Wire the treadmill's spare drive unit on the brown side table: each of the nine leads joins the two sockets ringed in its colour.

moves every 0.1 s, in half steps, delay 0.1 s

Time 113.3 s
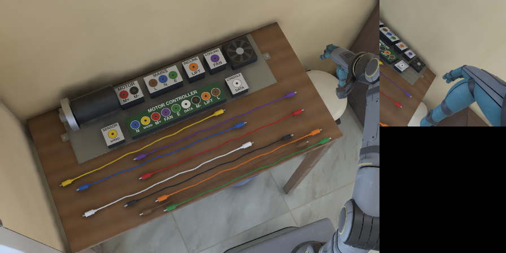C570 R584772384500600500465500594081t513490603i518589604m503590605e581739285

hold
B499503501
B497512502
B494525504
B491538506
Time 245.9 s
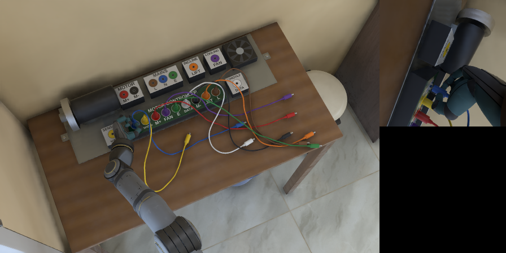C570 R454843380559544567425500566003t516528590i515548592m505538553e489777282

Rt501509497i502491495
Rt501510496i502490495
R502504500t503517491i503484489m500500501
R502504498500500502500t504526482i505477480
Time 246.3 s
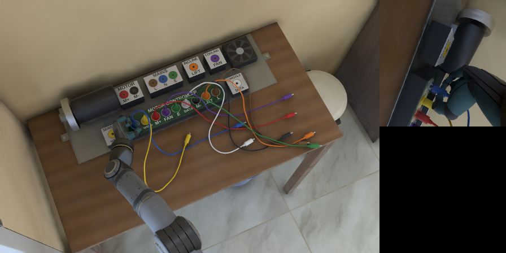C570 R454843381559544567425500566002t515528590i517548591m505538553e489777282

R504508497503500506500t504527480i505475477
R504512497505500507500t505527480i507475478m500500499
R504518499507498509500
R502522498507498509500
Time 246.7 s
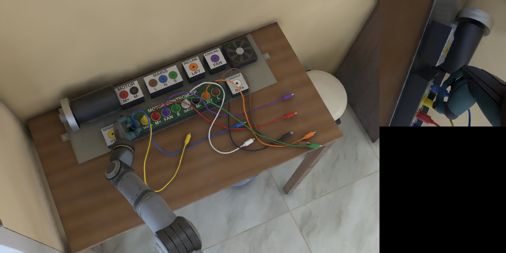C570 R454843380558544568425496566001t515530590i515548591m505538553e489777282

R502526498507500509500
R502526498507500509500
R502522500
R502520500
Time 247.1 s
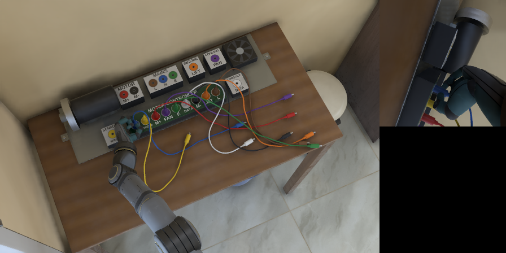C570 R455845380555544571425488565000t514530589i515548591m505538553e489778283

R500520502
hold
Rt506526480i507474478
hold
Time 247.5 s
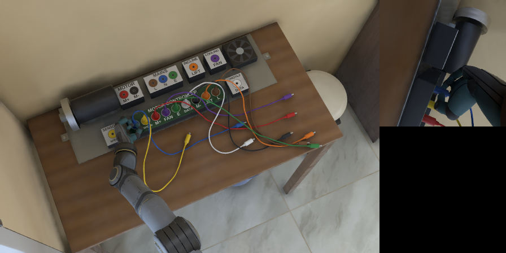C570 R454845380555544571425488565000t513530589i515548591m505538553e489778283

hold
hold
R502504500495500495500t506520486i505479484
R502494500491500491500t502508496i502491496
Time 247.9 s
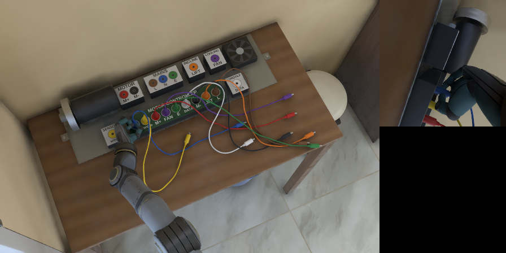C570 R454845380555544571425488565000t511531589i515548591m505538553e489778283

R502490500490500489500t500499500i500499500
R500488500493500491500t500499500i500501500
R497472494t499498499i499501499
R490452487t499498499i499501499
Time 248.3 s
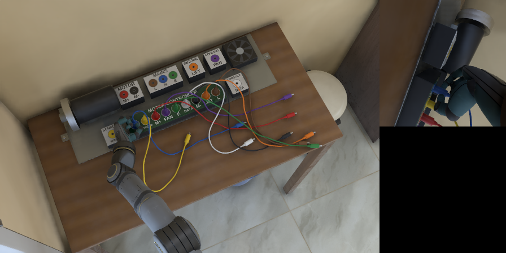C570 R454844380558544569425495566004t512528590i515551592m505538553e489776282

R484428476499496504500t499495501i499505499m500500501
R486412470499490510500t501495501i499505500m500499505
R510400470499480518500t502497501m500498506
R543398476497472523500t503499500m500499506
